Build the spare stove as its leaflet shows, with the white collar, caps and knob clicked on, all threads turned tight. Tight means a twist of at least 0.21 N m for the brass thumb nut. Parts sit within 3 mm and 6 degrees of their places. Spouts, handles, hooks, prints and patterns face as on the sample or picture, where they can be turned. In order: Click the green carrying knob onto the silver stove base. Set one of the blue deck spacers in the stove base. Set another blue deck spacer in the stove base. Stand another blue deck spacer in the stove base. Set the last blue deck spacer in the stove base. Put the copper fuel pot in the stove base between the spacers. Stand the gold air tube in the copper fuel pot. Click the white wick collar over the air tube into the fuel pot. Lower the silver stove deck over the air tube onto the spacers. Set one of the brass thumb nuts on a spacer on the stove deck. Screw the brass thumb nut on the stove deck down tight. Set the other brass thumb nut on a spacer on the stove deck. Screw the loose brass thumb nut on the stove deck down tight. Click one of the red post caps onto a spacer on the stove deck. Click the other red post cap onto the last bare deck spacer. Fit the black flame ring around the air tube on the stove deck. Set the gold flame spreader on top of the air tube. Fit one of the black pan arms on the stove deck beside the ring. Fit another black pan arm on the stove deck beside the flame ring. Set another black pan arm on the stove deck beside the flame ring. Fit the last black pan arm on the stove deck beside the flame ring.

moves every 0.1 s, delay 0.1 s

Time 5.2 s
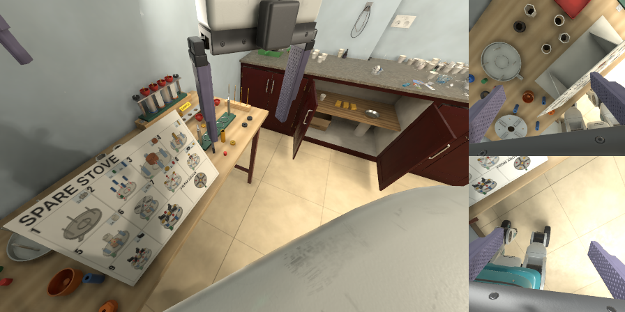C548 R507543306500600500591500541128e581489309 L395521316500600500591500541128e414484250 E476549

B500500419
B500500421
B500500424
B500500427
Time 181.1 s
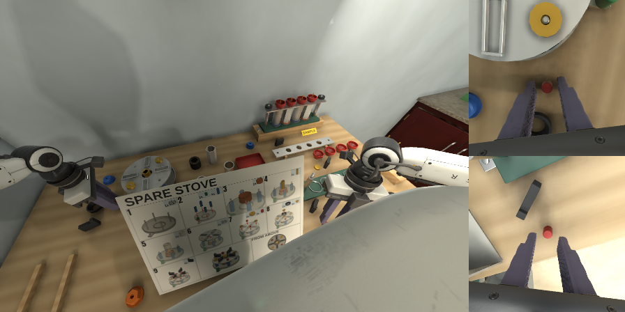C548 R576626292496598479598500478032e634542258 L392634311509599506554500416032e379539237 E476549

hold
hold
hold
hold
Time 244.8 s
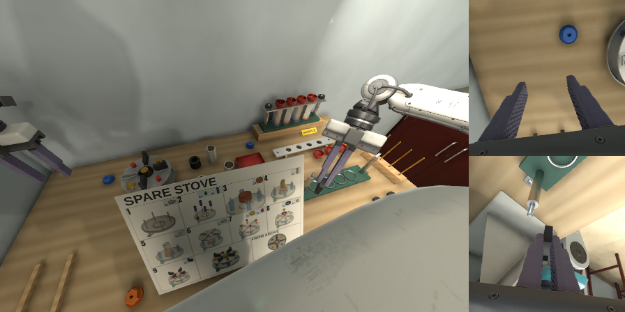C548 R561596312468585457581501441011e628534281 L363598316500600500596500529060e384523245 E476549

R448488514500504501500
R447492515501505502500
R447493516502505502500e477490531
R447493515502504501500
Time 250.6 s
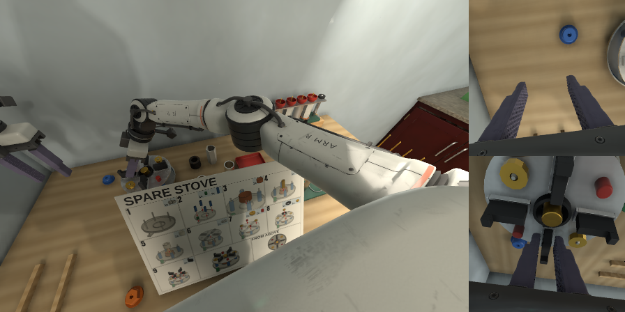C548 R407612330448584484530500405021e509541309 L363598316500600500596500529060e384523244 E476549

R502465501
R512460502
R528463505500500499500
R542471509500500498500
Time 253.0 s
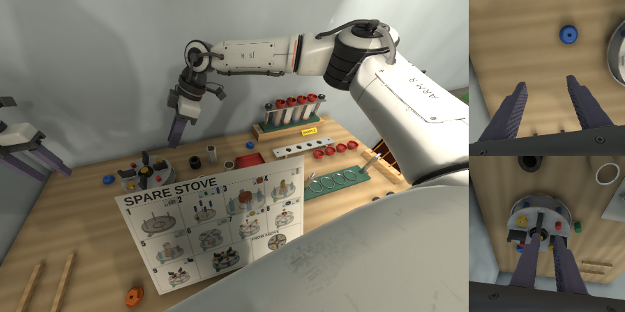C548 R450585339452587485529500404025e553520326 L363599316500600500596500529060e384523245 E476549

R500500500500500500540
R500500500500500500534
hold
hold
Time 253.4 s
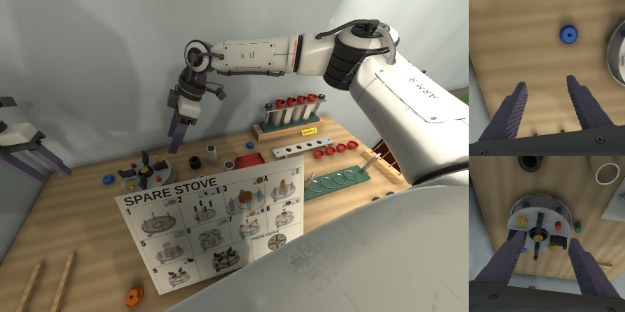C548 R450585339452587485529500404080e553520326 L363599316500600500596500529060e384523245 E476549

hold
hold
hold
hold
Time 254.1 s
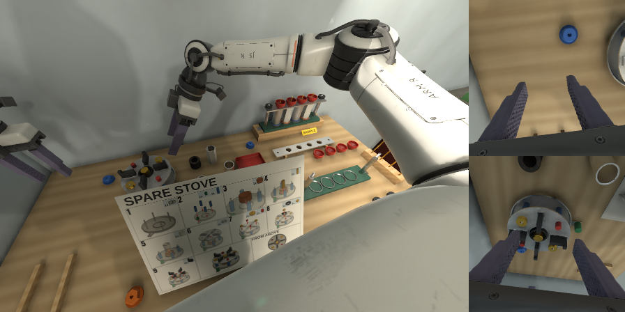C548 R450585339452587485529500404080e553520326 L363599316500600500596500529060e384523245 E476549

done
